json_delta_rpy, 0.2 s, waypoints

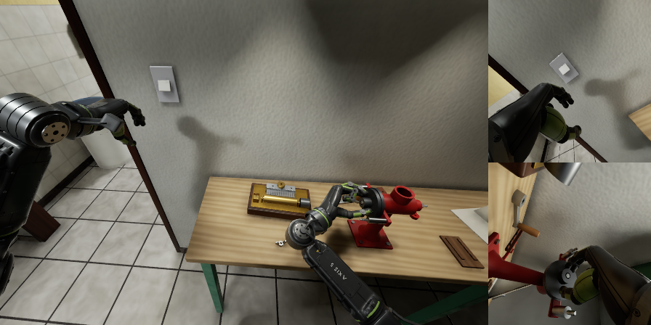R 483 -309 167, 0 -100 3, 97 1 25, 37, tips 14 21 124, 23 73 126, 6 72 125, -10 42 57, -22 42 52. L 531 331 342, 46 -1 -89, -89 0 -46, 46, tips 15 -16 125, 24 -78 125, 7 -77 125, -10 -40 66, -21 -39 60. Base. Head 4 40. Camera 107 8 606, 77 6 -64, 7 -100 0

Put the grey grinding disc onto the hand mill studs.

{"right": {"position": {"x": 5.0, "y": 21.0, "z": 6.5}, "rotation": {"roll": 3.6, "pitch": -1.2, "yaw": 1.0}, "grip": 0.52, "thumb": {"thumb_x": 1.1, "thumb_y": -7.8, "thumb_z": -0.1}, "index": {"index_x": 1.2, "index_y": 3.8, "index_z": -0.1}, "middle": {"middle_x": 0.0, "middle_y": 5.2, "middle_z": -0.1}, "ring": {"ring_x": -0.1, "ring_y": -0.9, "ring_z": 4.6}, "little": {"little_x": 0.6, "little_y": -1.0, "little_z": 3.5}}, "left": {"position": {"x": 0.1, "y": -0.4, "z": 0.1}, "rotation": {"roll": 0.1, "pitch": 0.0, "yaw": 0.0}, "thumb": {"thumb_x": -0.4, "thumb_y": 0.3, "thumb_z": 0.2}, "index": {"index_x": 0.0, "index_y": 0.1, "index_z": 0.0}, "middle": {"middle_x": 0.0, "middle_y": 0.1, "middle_z": 0.0}, "ring": {"ring_x": -0.1, "ring_y": 0.0, "ring_z": -0.7}, "little": {"little_x": 0.2, "little_y": 0.0, "little_z": 0.1}}, "base": {"forward": 0.0, "left": -0.1, "turn_left": 0.0}}
